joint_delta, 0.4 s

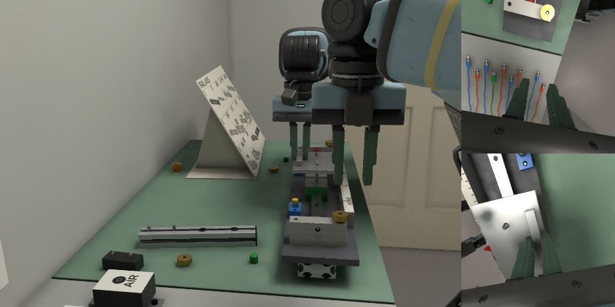R joints 117 6 -84 91 -88 96 -4, 447 48 995, 0 1 -100, 100 -1 0, 12. L joints 146 79 -101 124 -74 103 -44, 370 379 1066, 0 0 -100, -100 1 0, 26. Torso joints 422. Base. Camera 428 964 1268, 17 -94 -28, -98 -17 -3

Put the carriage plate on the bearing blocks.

R492499493499492493498489 B500500500
